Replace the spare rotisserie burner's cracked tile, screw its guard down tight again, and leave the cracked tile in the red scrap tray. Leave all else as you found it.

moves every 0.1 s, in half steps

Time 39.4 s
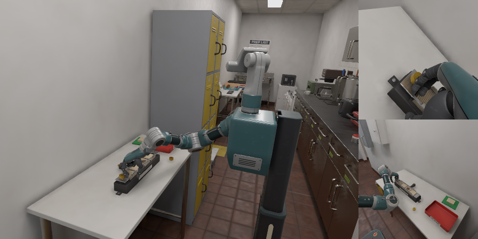C516 R454637503499600500400499509035t515519624i524568625m506570624r491540566l479539560e532617559

R462506527m499504501e489486504
R462502486i500509501m500503501e475486483
R474498454e470490466
R480496457i500503500m501501500
R476496479i501497500
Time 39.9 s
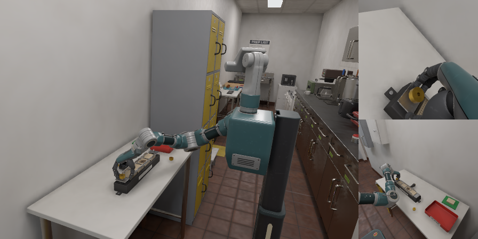C516 R445638500500600500401500510042t515519624i523578626m506575625r491540566l479539560e527614555

R480496498i500497500
Ri500497499
Ri500497500
R500498498m500499500
Rt500504500i500496500m500496500
Ri500495500
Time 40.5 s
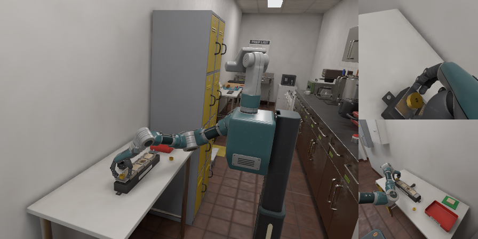C516 R443637500500600500401500510039t515520624i524573626m507573625r491540566l479539560e526613553

Ri500495500m500496501
Rt500503500i500495500m500496500
Rt500503500i500495500m500495500
Ri500495500m500494500
Rt500503500i500495500m500495500
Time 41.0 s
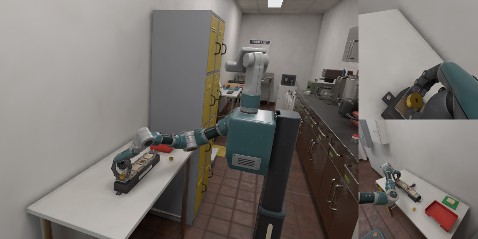C516 R443637500500600500401500510026t515525624i524566626m507566625r491540566l479539560e526613553

Rt500503501i500499500m500495500
Rt500503501m500500499
Rt500502500i500497499m500498499
Rt501509497i499492498m499494497r500500499l500500498
Rt501513496i499490497m499491497r500500497
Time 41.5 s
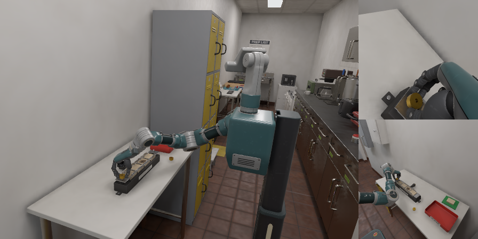C516 R443637500500600500401500510022t515527624i524564626m506564625r491540565l479539560e526613553

Rl501500497
Rt501514496i499491497m500492497r500500497
Rr499500497l501501497
Rt501515496i498490498m500492497
Rt501516495i498490497m500491497r500500497l500500498
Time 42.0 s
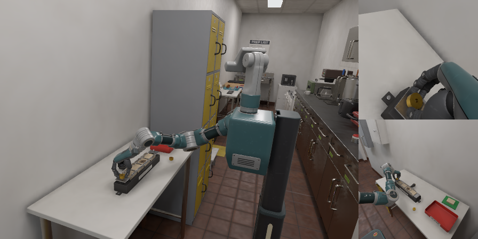C516 R443637500500600500401500510020t515528624i524563626m506563625r490540560l479540555e526613553

Rt501518495i498489497m500490497r500501497l500500498
Rl500500498
R503488496m499490496r500501498l500501498
R503474496t501518494r500501498l500501498
R511462486500496500500
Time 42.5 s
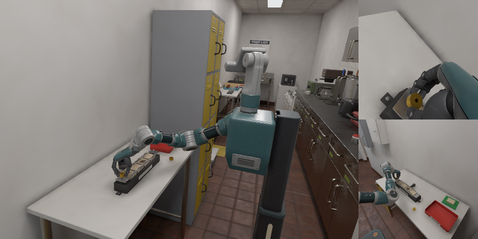C516 R443634500500600500401500510020t515528624i524563626m506562626r490542557l478541552e525612553

R520460469500492500500
R535476444500486500500r499501499l500501499
R548500422502480500500
R556524411500476500500
R553540415500476500500
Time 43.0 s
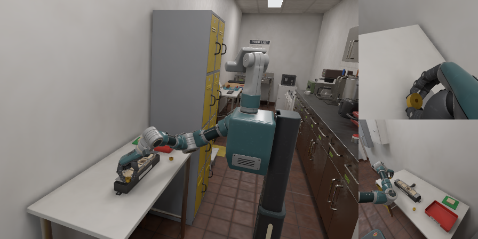C516 R455633483499600500400499494020t515528624i524562626m506562625r490543556l478542551e524614549

R538564440500482500500e515528485
R523586468500490500500e524532494
R510584490e525530499
R505564497
R500540498500500500500
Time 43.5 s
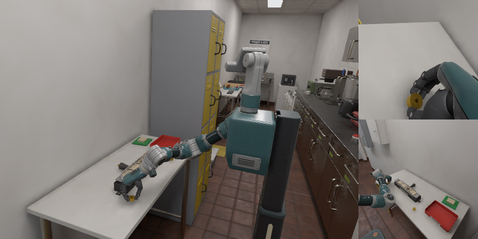C516 R459652477499600500401499488020t515528624i524562626m506562625r490543556l478542551e529622547

R500528498
R500514498
R502506498t501516496i498491497m500492497
Rt500507499i499496499m500497499
Rt500499500i500501500m500501500
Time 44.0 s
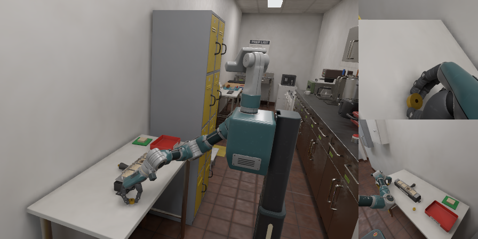C516 R458654477499600500401499488022t515526624i524563626m506563625r490543556l478542551e531623547

hold
Rt500499500i500502500m500502500
Rt500498500i500502500m500502500
Rt500496500i500505500m500505500
R500498498t500492500i500511500m500510500r500497503l500500503
Rt500495500i499512499r500498506l501498505
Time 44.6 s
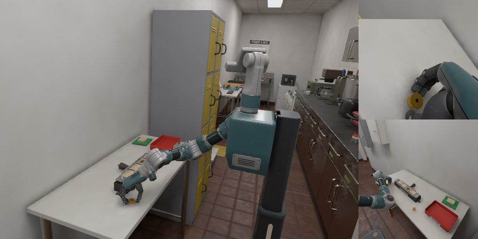C516 R458655477500600500401500488036t515520624i524572626m506571625r490541557l478542552e531623547

Rr500499505l501497505
Ri500501500r500500503l501498504
Rr500501504l500500503
Ri500497501l500500502
Rr500500502l500500502
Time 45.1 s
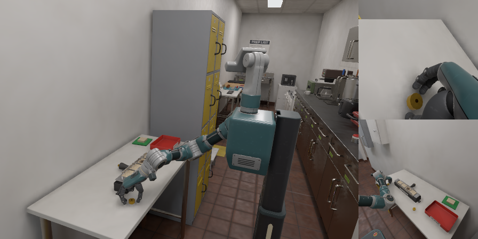C516 R458654477500600500401500488041t515519624i524575626m506574626r490541564l478539559e531623547

Ri500499500r500500502
Rl501500501
Rr500500501
hold
hold
R502500498
hold
R502502498
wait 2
R500474498
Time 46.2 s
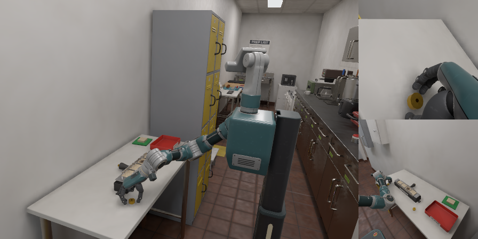C516 R459654477500600500401500488040t515519624i524574626m506574626r490541566l479539559e531623547

R500448498
R500420500
R498408510499502504500t500497500i500503500m501503500
R493414537498508512500t500492500i500509500m501508500e492472531
R489436567496514520500t500487500i500514500m500513500e514482554
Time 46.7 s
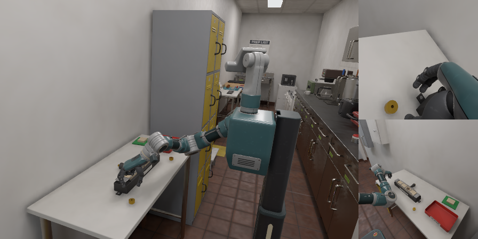C516 R457634482494600499401494491051t515514624i524580626m507580626r490541566l479539559e527617550

R487456589495518526500t500488500i500512500m500512500
R485468597495518527500
R487476599493520525500
R491480598494522519500
R497488599496522507500
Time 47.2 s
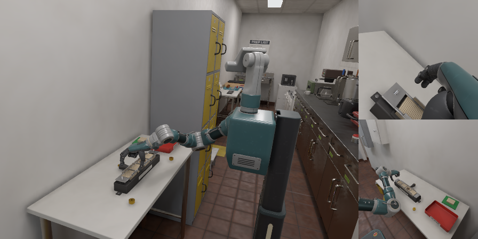C516 R453627508473596497404473510070t515504624i524589626m506589626r490541566l479539559e539618566

R503494600498522498500e534484547
R509502598499524485500
R515506591501524476500
R517510581500520471500
R518510573500518471500
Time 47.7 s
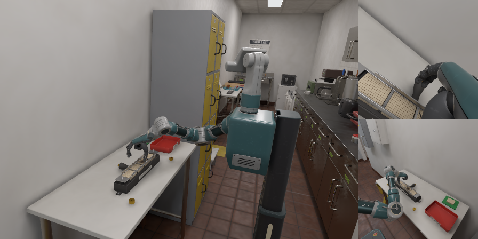C516 R456628533490599499405490529070t515504624i524589626m506590626r490541566l479539559e545613575

R516506556500514478500
R511504539501510484500
R505502517
R502500502
hold
hold
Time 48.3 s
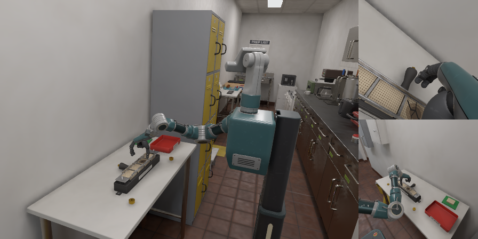C516 R458629540499600500406500535070t515504624i524589626m506590626r490541566l479539559e545611577

R501516496t500501500i500499500m500499500
R499534496502500498500t500505500i500498500m500497500
R501538496t500507500i500496500m500495500
R501532496i500496500m500495500e508506502
R501526496t500505500i500496500m500495500
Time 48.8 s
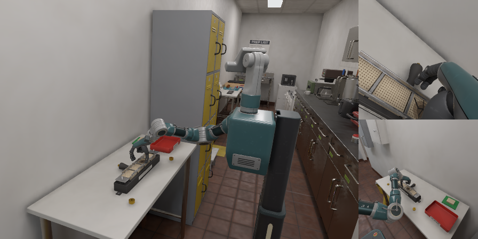C516 R458637540500600501406500535059t515511624i524585626m506584626r490541566l479539559e547613577

R501522496t500504500i500496500m500495500
Rt500504500i500496500m500495500
R502504498t500504500i500495500m500498500
Rt500499500i500495500m500500499
Rt500505500i499498500m500496499
Rt501517498i499493499m500491498r500500498l500500498
Rt502528494i499488498m500486497r500500497
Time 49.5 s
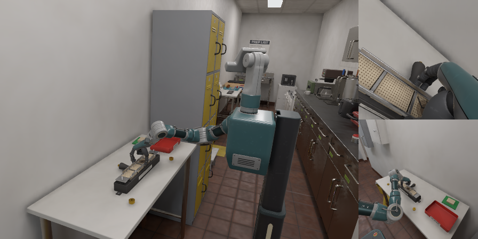C516 R458639540500600500406500535052t515514624i524581626m506581625r490541565l479539559e548614577

Rt502529494i499487498m499486497l501500497
Rt502530493i499486498m499484496r500500497
Ri499485498r500500497l501501498
Rl500500498
R500498498r500500497l500500498
R500492498
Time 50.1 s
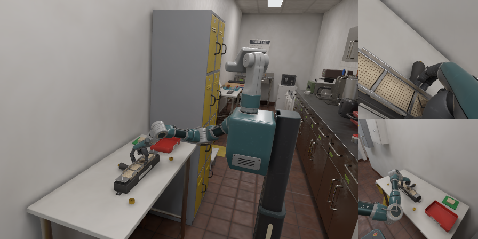C516 R458639540500600501406500535050t515515624i524580625m506580625r490541560l479540555e548614577

R501486496r500501497l500501498
R501478496
R501474496
R501470496r500501498l500501498
R501466496
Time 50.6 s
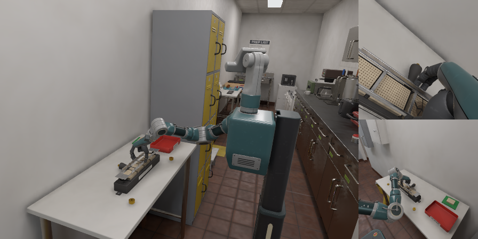C516 R458635540500600500406500535050t515515624i524580625m506580625r490542557l478541552e546613577

R501462496
R500462498
R500474498
hold
hold
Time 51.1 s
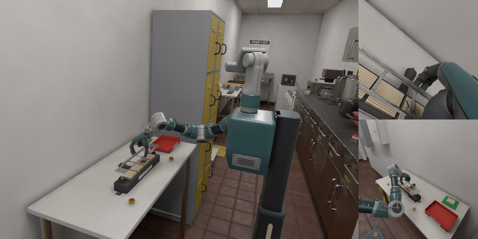C516 R458628540500600501406500535050t515515624i524580625m506580625r490542556l478541551e544610577

hold
R520498490
R545500480
R569500471
R582502467e538512516
